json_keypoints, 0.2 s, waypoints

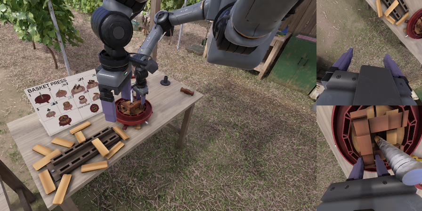R 423 -96 908, 0 0 -100, 87 -50 0, 36. L 324 425 1305, 0 0 -100, 0 -100 0, 94. Base. Camera 156 756 1610, 13 -76 -63, -97 -23 8
{"right": {"points": [422.7, -96.7, 1028.1, 398.4, -82.4, 908.1, 447.2, -110.4, 908.1]}, "left": {"points": [323.6, 425.3, 1424.8, 323.5, 368.3, 1304.8, 323.5, 482.3, 1304.8]}, "base": [0.0, 0.0, 0.000]}

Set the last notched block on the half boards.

{"right": {"points": [422.8, -96.8, 1030.1, 395.8, -80.9, 910.2, 449.8, -111.9, 910.1]}, "base": [-0.1, -0.1, 0.000]}
